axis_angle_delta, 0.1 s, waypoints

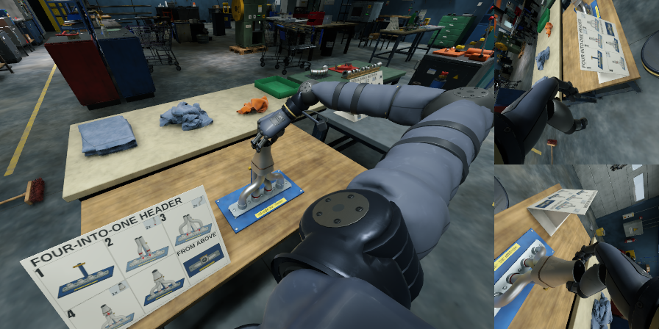R 401 -518 1056, 37 -11 -92, 29 96 0, 43, tips 15 20 124, 24 78 125, 5 77 125, -10 42 56, -22 41 51. L 560 321 1152, 18 13 -97, -13 99 11, 44, tips 15 -17 124, 24 -76 126, 6 -76 125, -10 -40 66, -22 -39 60. Base. Head -50 42. Camera 104 -65 1448, 48 -57 -67, -77 -64 0

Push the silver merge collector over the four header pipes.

right position: 0.0 0.0 -0.5; rotation: -0.48 -0.84 0.24 0.1; gripper: 2.8; thumb: 0.4 4.0 -1.5; index: -0.2 -2.1 -0.5; middle: 0.0 -2.1 -0.7; ring: 0.0 -0.1 0.1; little: 0.0 0.0 0.0
left position: 0.0 0.1 0.0; rotation: 0.11 -0.42 -0.90 0.8; gripper: 4.4; thumb: 0.0 0.0 0.0; index: 0.0 -0.1 0.0; middle: 0.0 -0.1 0.0; ring: 0.0 0.0 0.0; little: 0.1 0.0 -0.1
base: 0.0 0.0 0.0
head: 0.7 0.0
